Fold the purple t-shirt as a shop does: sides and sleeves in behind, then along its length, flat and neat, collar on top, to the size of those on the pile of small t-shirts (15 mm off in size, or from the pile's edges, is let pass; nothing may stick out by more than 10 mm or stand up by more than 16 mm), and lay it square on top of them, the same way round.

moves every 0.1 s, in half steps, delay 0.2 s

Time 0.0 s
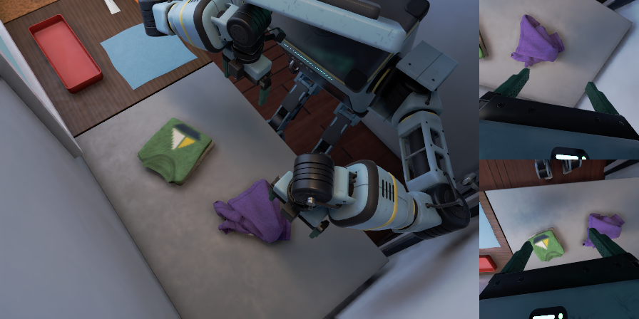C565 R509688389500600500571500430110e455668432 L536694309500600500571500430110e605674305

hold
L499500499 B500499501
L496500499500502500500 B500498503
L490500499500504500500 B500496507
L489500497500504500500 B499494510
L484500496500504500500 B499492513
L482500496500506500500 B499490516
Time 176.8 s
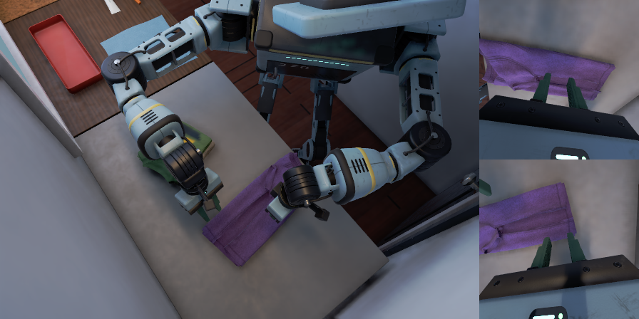C565 R489736321526593473429500429032e431690399 L533735324489599503430494429032e612684347

R545498482499492499500 L544500492501492499500 B501495483
R545498482499492499500 L544500492501494499500 B501495483
R544500484500492500500e525494469 L542500494500494500500 B501495482
R544500484500494500500 L544500495500492500500e541496498 B501495482
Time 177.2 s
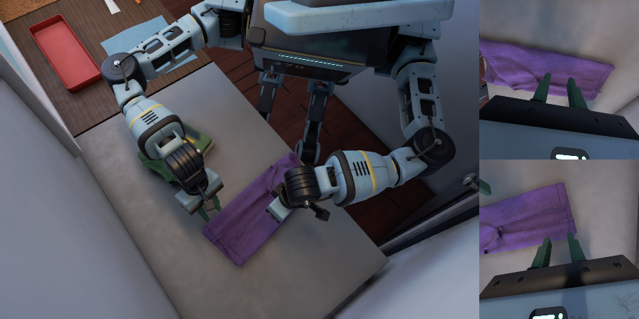C565 R489736321526593473429500430032e431691399 L533735324488599503430494429032e613684343

R544500484500494500500 L544500495500492500500e542494499 B501495483
R542500482500492500500 L542498494500494500500 B501495483
R542502482500492500500 L542502494500494500500 B501495483
R541498484500494500500 L540500494500494500500 B501496484
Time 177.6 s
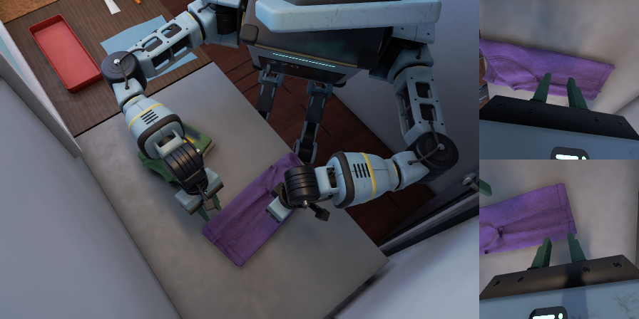C565 R489736321527593473429500430032e431690400 L533735324489599503430494429032e614684340

R538500487500494500500 L538500495501494499500 B501496485
R535500487 L535500495501494499500 B501496486
R532500487500496500500 L532500495500494500500 B501496487
R530500487500494500500 L530500495500496500500 B501496488
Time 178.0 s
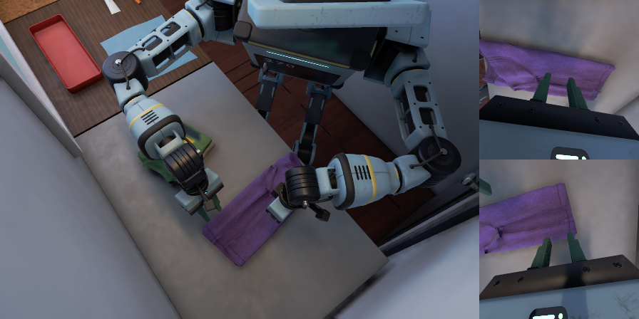C565 R489736321526593474429500429032e432690400 L534735324489599503430495429032e615684337

R530500490 L527500495500496500500 B500497489
R525500491500496500500 L523500497500496500500 B500497490
R521500493 L521498498500496500500 B501498491
R518500493499496499500 L517500497e520492503 B501498493
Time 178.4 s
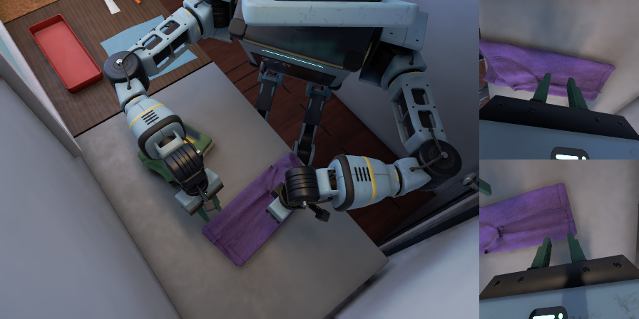C565 R489736321526593474429500430032e432690400 L534735323489599504430495429032e615685336

R513500493 L514502497500498500500 B500498495
R510500496500498500500 L510500498 B500499496
R507500498 L506498500
L504500499 B500500499
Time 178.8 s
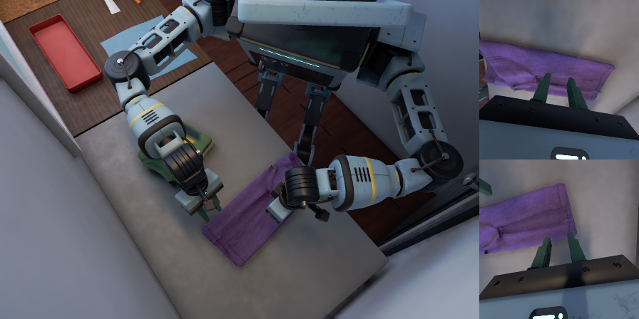C565 R489736321527593473429500429032e433690401 L533735323489599503430494429032e616684335

hold
hold
hold
hold
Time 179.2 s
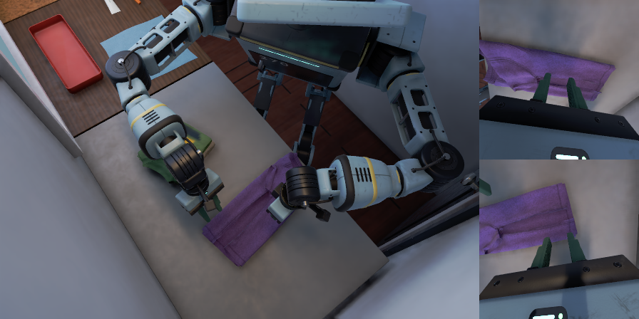C565 R489736321527593473429500429032e433690401 L534735323489599503430494429032e616684335

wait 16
R504500499 L504500499 B500500498
R511500494500498500500 L511500500500498500500 B500501494
R520500491500494500500 L517500500500494500500 B500502489
R525500488500494500500 L524500498500494500500 B501503485
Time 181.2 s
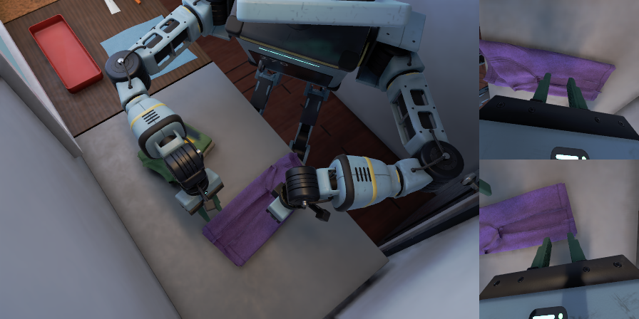C565 R489736321527593473429500430032e433690401 L534735324489599503430494429032e616684335

R528500488500494500500 L528500497500494500500 B501503482
R530500487500492500500 L530500498500492500500 B501503481
R530500487500492500500 L530500498500492500500 B500503481
R530500487500492500500 L530500498500492500500 B500503482
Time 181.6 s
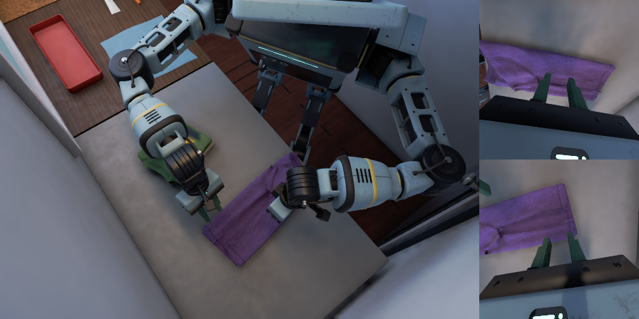C565 R489736321527593473429500429032e436690402 L534735323489599503430494429032e616684332

R525500488500494500500 L525500500500494500500 B500503483
R521500490500496500500 L518500498500496500500 B501502487
R514500494 L513500498 B501501491
R507500498500498500500 L507500498500498500500
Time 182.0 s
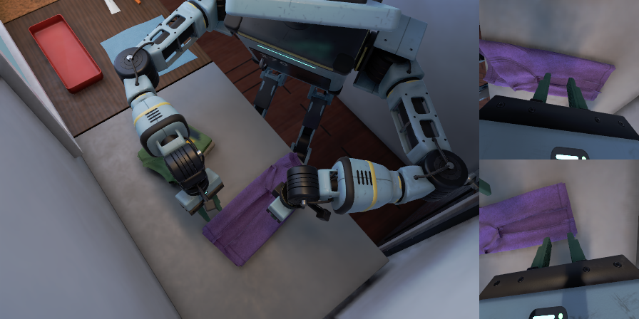C565 R489736321527593474429500429032e439690404 L534735324489599503430494429032e617684329

R500500500
L499500501
hold
hold
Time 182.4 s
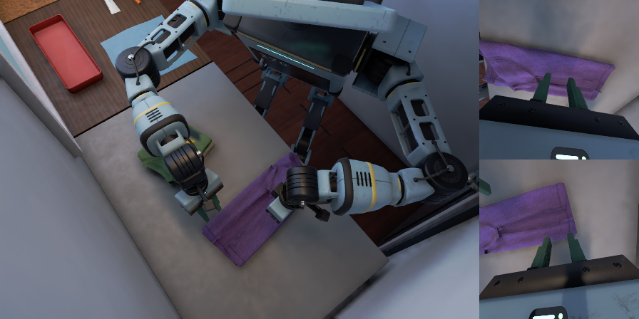C565 R488736321526593474429500429032e439690404 L534735323488599503430494429032e617685328

hold
R498508493 L499502513500492497500
R496516487503500500500 L498504525499484496500
R494526480504500499500 L496508538498474493500
R493532476504500499500 L498512545498466490500
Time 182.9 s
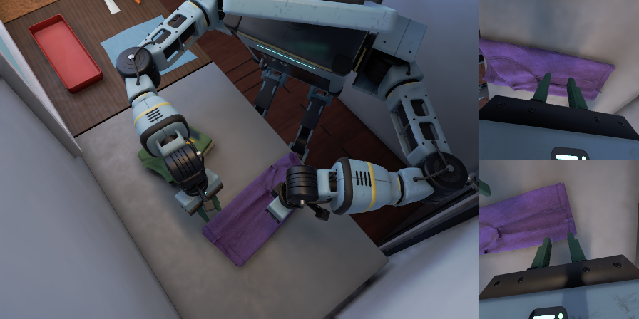C565 R488737320526593474429500430032e440691404 L533735325489599503431495427032e616685328

R491538478506500497500 L496518547497464489500
R494540480506498497500 L495520545497464489500
R496540485504498499500 L495522543498464490500
R497538489504500499500 L498524540498464490500e467502499
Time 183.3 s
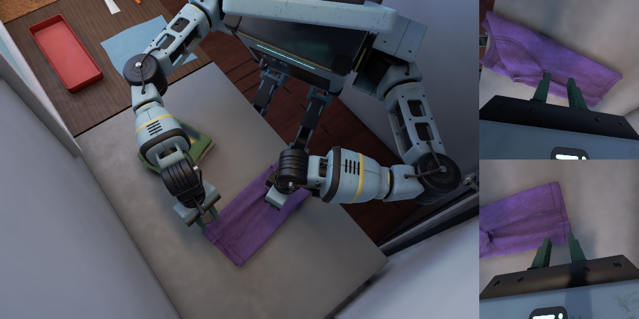C565 R487743316528593477429504430032e445694401 L533738334495600499450497414032e612685327

R498540493 L498530537498464493500e476504499
R499540496 L495532531497464497500
R499536499 L496530524499470499500
R499524499 L499522516499478499500
